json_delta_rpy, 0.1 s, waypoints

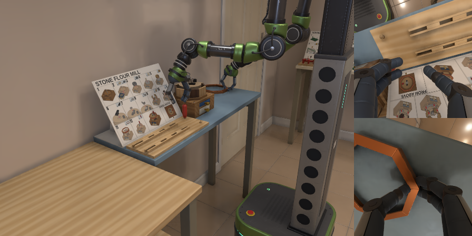R 523 -240 839, 19 8 -98, -91 -37 -20, 7, tips 0 -11 144, 12 12 146, -12 13 146. L 432 399 961, 0 -1 -100, 38 92 -1, 36, tips 0 27 146, 12 -26 147, -12 -26 146. Base. Camera -341 1395 1387, 57 -73 -38, -79 -61 -3

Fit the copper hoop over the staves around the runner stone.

{"right": {"position": {"x": -0.2, "y": 3.0, "z": 27.3}, "rotation": {"roll": -0.1, "pitch": -0.1, "yaw": -0.1}, "grip": 0.00, "thumb": {"thumb_x": 0.0, "thumb_y": 22.5, "thumb_z": -11.3}, "index": {"index_x": 0.0, "index_y": -19.0, "index_z": -8.1}, "middle": {"middle_x": 0.0, "middle_y": -18.0, "middle_z": -8.0}}, "left": {"position": {"x": 0.6, "y": -0.4, "z": -0.1}, "rotation": {"roll": -0.1, "pitch": 0.0, "yaw": -0.3}, "grip": 0.28, "thumb": {"thumb_x": 0.0, "thumb_y": 0.1, "thumb_z": 0.0}, "index": {"index_x": 0.0, "index_y": -0.1, "index_z": -0.1}, "middle": {"middle_x": 0.0, "middle_y": -0.1, "middle_z": -0.1}}, "base": {"forward": 0.0, "left": -0.2, "turn_left": 0.0}}
